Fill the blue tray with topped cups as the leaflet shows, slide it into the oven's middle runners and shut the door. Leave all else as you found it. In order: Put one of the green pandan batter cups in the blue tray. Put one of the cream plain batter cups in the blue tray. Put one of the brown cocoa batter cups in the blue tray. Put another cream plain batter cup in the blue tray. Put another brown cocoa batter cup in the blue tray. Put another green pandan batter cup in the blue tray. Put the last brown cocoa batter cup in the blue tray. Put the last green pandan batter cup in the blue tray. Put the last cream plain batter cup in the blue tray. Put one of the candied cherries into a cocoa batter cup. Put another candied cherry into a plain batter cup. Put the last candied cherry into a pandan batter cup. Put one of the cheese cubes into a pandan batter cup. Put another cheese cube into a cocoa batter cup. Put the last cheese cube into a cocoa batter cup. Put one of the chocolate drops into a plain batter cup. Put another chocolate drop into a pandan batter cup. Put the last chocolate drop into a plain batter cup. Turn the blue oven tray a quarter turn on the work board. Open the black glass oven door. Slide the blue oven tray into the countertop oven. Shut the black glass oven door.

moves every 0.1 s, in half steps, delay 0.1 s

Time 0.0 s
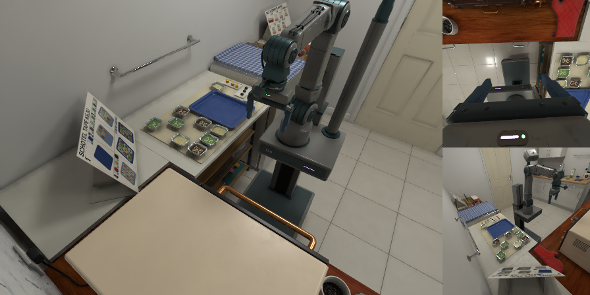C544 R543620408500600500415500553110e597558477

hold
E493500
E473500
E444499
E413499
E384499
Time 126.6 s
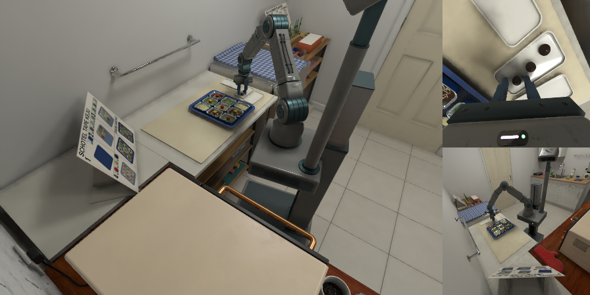C544 R542710601500600500594500535034e566589544

R500500500500500500484
R500500500
hold
hold
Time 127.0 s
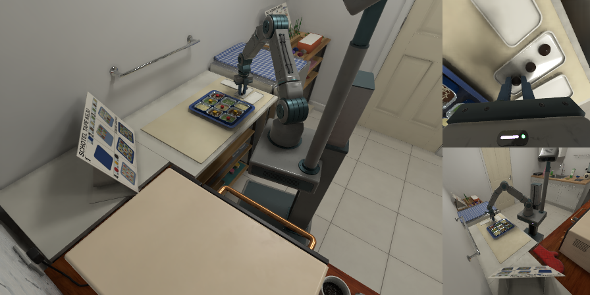C544 R542710601500600500594500535021e566589544

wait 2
R500474500
R497446497
R483422487
R463418473
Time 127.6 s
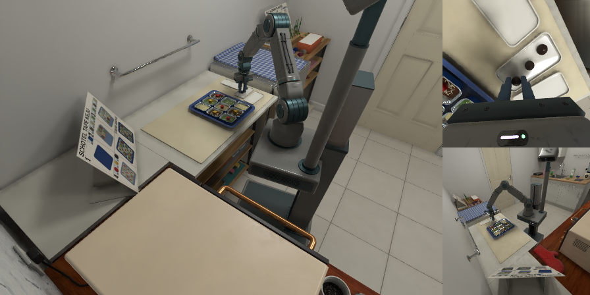C544 R542703600500600500594500535021e567584539

R432446452
R409482432
R395502424
R395504424
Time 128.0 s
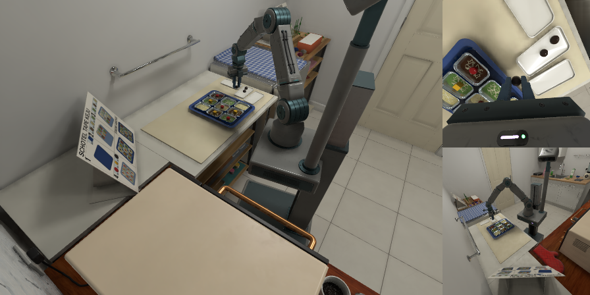C544 R523694587500600500594499535021e559579530

R397506423
R395504424
R395504424e455504475
R398504425
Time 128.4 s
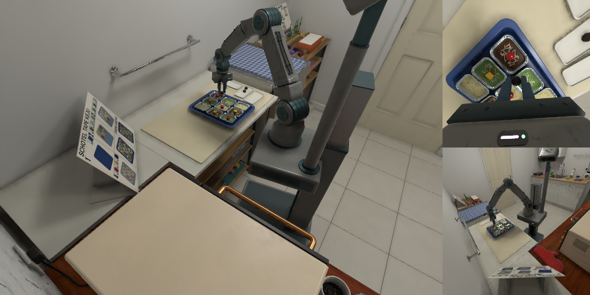C544 R504695572501600500594499535021e549579524

R406504431
R418504440
R440502455
R460502471
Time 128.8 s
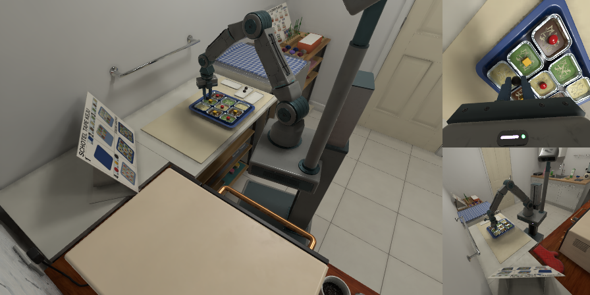C544 R485695558501600500594499535021e539581519

R480500486
R494500496501500502500
R500498500
hold
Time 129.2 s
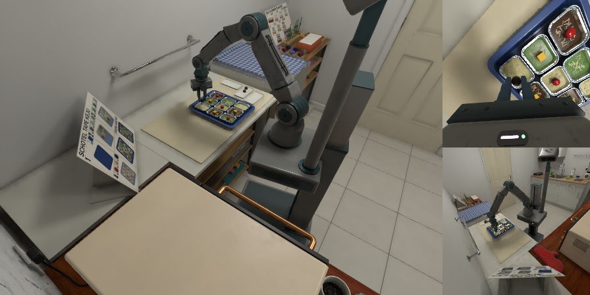C544 R481696555500600500594500535021e538581518

hold
R500500500
R500512500
R501534502
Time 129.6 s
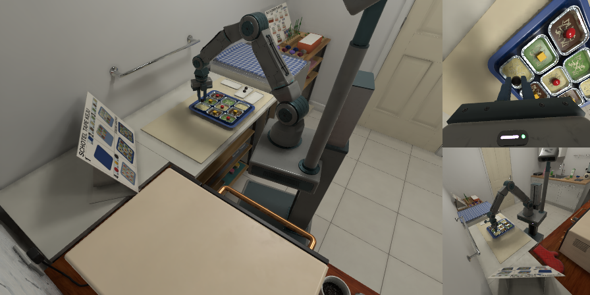C544 R481696555500600500594500535021e538582519

R501548502
R503546501
R502534499
R502522499
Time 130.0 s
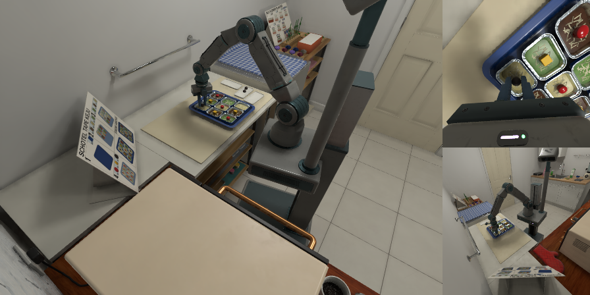C544 R481706556500600500594500535021e535586521

R500512500
hold
R499502498500500500505
hold
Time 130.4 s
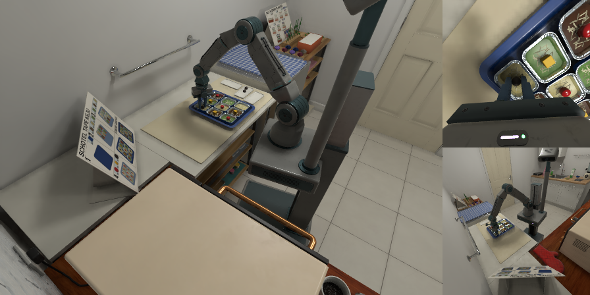C544 R481707555500600500594500535026e534587522

R500500500
hold
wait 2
R500472500
R506446504500500500509
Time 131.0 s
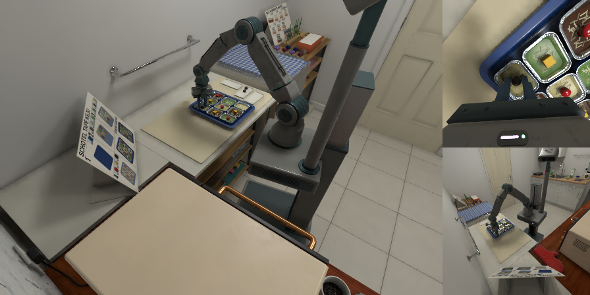C544 R481705556500600500594500535026e535586521

R533438527
R565448552
R589472573
R600492580
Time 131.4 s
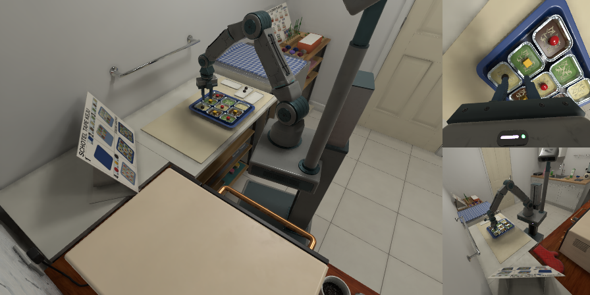C544 R493695565500600500594500535035e545580522

R604504585
R604504585
R605504584e554508545
R604504585
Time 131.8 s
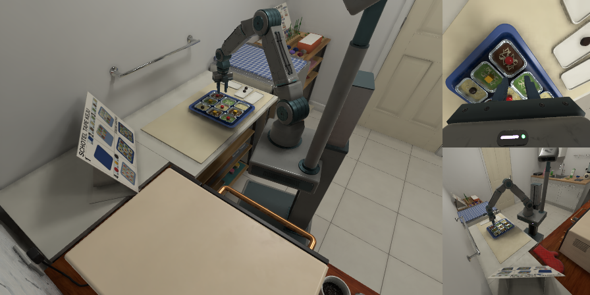C544 R515695584500600500594500535035e556580530

R605506584498500501500
R603506583
R595504577
R582502567
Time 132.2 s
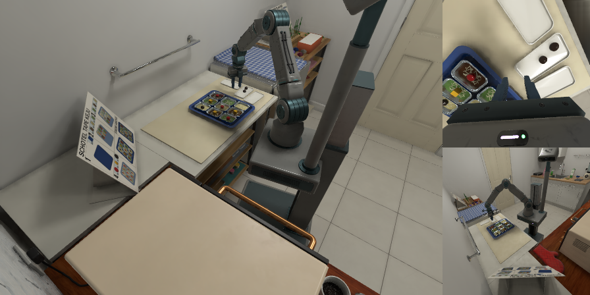C544 R537696601499600499593501535035e566584539

R562502550
R543502534
R520502516
R506500504
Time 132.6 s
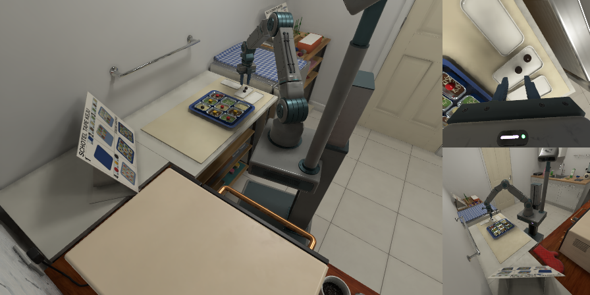C544 R547697609499600499594501535035e571586543

hold
hold
hold
R501526504501500497500
R503552508
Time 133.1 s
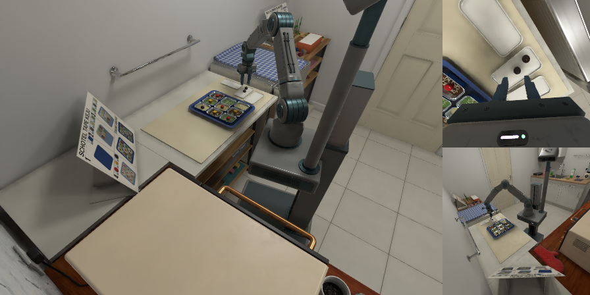C544 R547697610500600500594501535035e570587544

R500560506
R501550504
R502532499
R502518499
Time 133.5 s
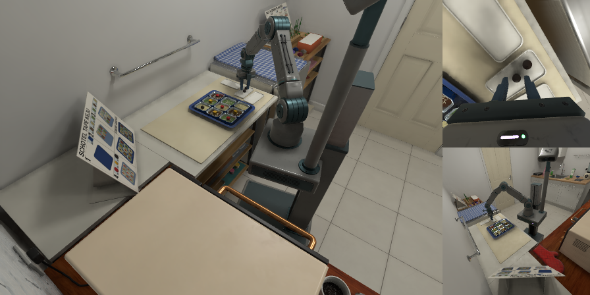C544 R547709611500600500594500535035e569593549

R500506500
R500502500
R500500500500500500484
hold
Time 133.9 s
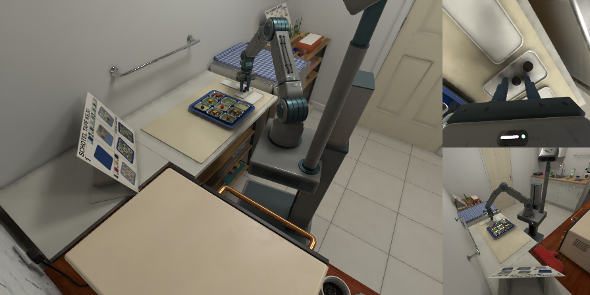C544 R547710611500600500594500535029e569593549

R500500500
hold
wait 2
R500474500
R497446497
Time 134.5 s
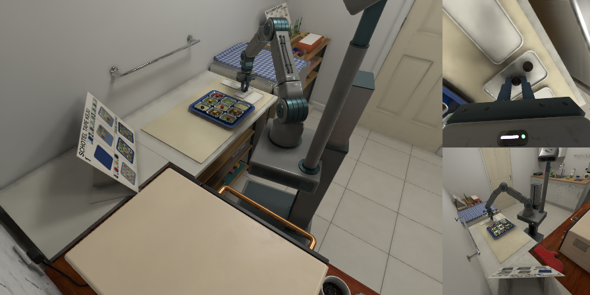C544 R547709611500600500594500535020e569592548

R488422483
R474420462
R451448432
R434484407e480460448
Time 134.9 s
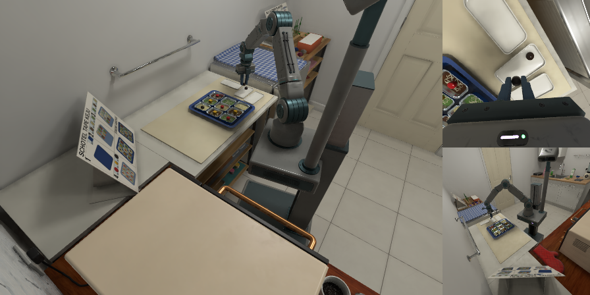C544 R542694603500600500594500535020e568582538

R428504396
R429506398
R436506406
R445506420
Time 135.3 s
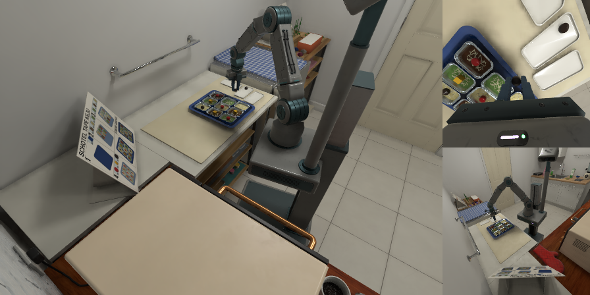C544 R527695581501600500593499535020e561576528

R458504440
R472502461
R486502479
R495500493501500502500
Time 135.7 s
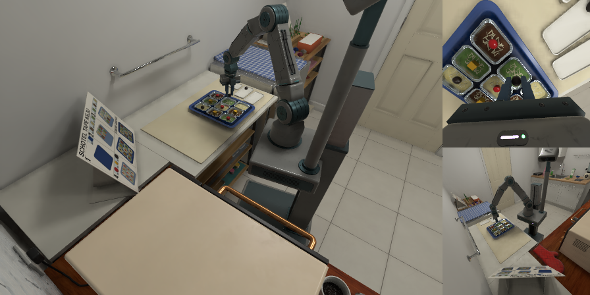C544 R520696571501600500593499536020e558575523

hold
hold
R501520502
R501542502
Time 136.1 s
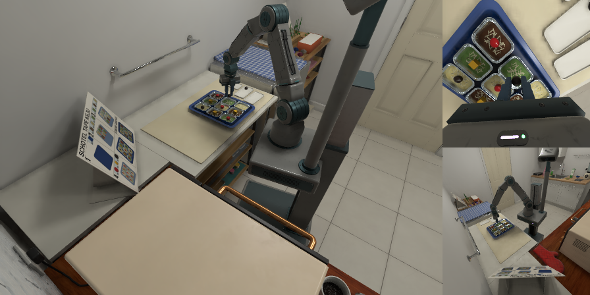C544 R520697571500600501594500535020e558575524

R501548502
R500540500
R502528499
R500516500
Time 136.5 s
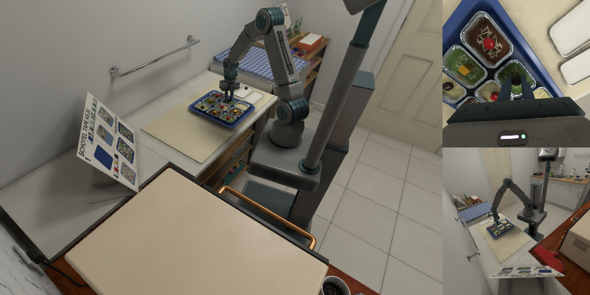C544 R520706572500600500594500535020e555579528

R500506500
R500502500500500500505
hold
hold
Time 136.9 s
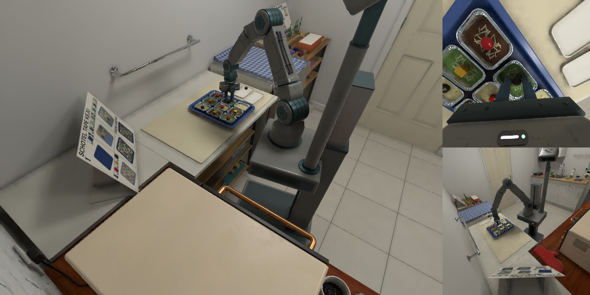C544 R520707572500600500594500535025e555580529

hold
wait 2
R500478500
R501456504500500500509
R514442523
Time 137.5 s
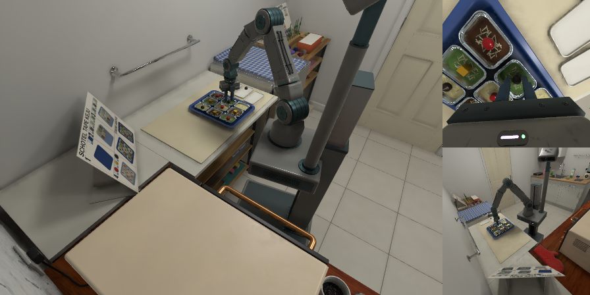C544 R520702572500600500594500535033e556577527

R532444548
R547466575
R557492590
R561506597
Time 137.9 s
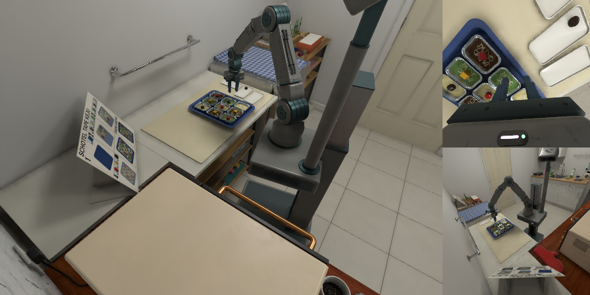C544 R529695586500600500594500535034e563577530

R563506597
R563506595e532538557
R560506594500500500500
R553506585
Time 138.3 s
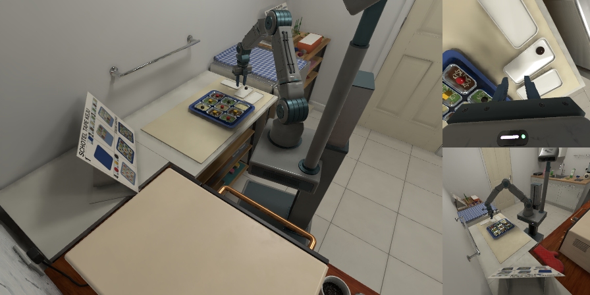C544 R543696607500600500594500535034e569585542

R543504570
R532502550
R523502535
R510502518
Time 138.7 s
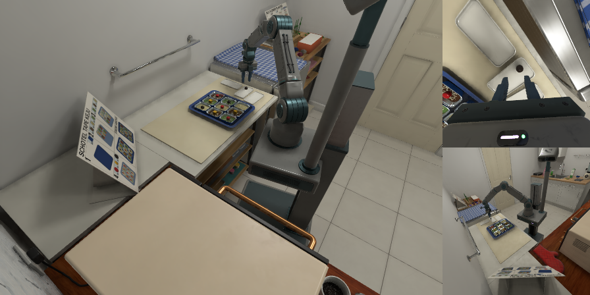C544 R550697620500600500594500535034e572591548

hold
R500498500
hold
hold
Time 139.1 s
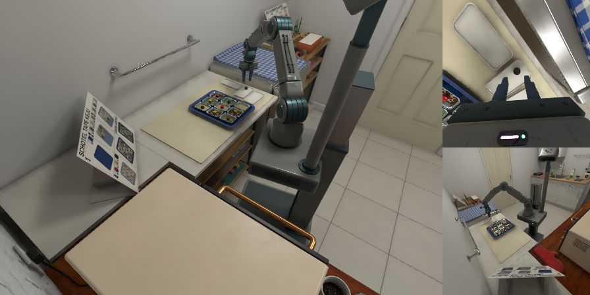C544 R551697620500600500594500535034e572592548

hold
R500526500
R501552502
R501562504
R501552502
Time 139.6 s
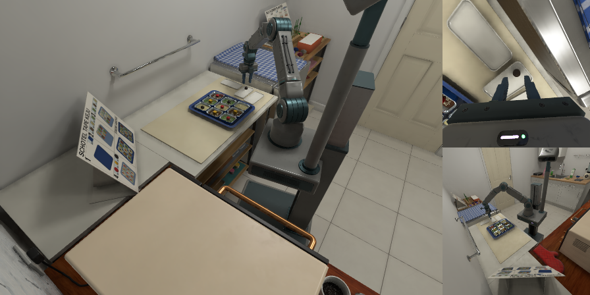C544 R551704620500600500594500535034e572596552

R500534500
R500518500
R500508500499500498500
hold
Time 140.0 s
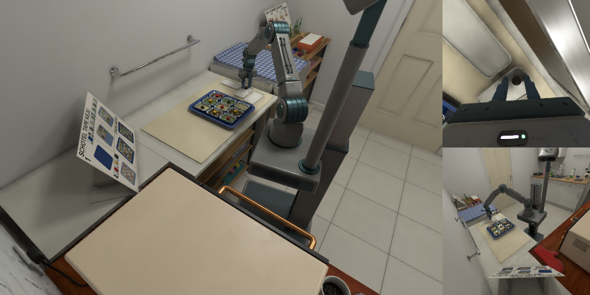C544 R551710620500600500594500535034e571599553

hold
R502502499500500500484
hold
hold
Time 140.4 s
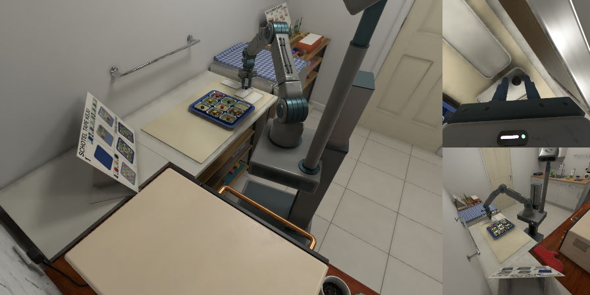C544 R551710620500600500594500535021e571599553

hold
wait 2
R500476500
R501448496
R497422480
